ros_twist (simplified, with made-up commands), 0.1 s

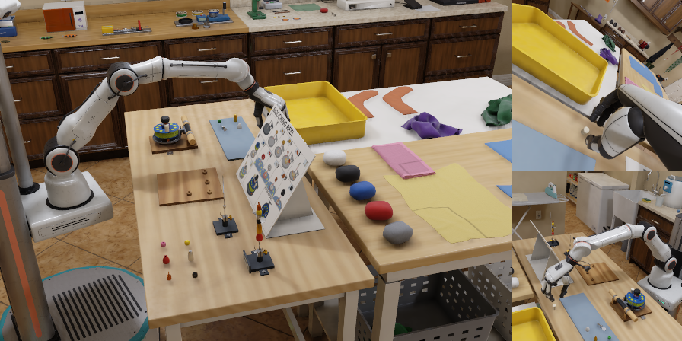R 832 -181 85, -2 0 -100, 93 -36 -2, 30, tips 21 41 177, 34 92 178, 9 92 178, -14 57 94, -30 55 84. Base. Camera -268 -1876 999, 46 75 -48, 85 -53 -2

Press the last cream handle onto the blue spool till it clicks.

twist: {linear: {x: 0.014, y: -0.008, z: -0.059}, angular: {x: 0.00, y: 0.00, z: 0.00}}
gripper: {position: 0.030}
thumb: {thumb_x: 0.000, thumb_y: 0.000, thumb_z: 0.000}
index: {index_x: 0.000, index_y: 0.000, index_z: 0.000}
middle: {middle_x: 0.000, middle_y: 0.000, middle_z: 0.000}
ring: {ring_x: 0.000, ring_y: 0.000, ring_z: 0.000}
little: {little_x: 0.000, little_y: 0.000, little_z: 0.000}
cmd_vel: {linear: {x: 0.000, y: 0.000}, angular: {z: 0.00}}
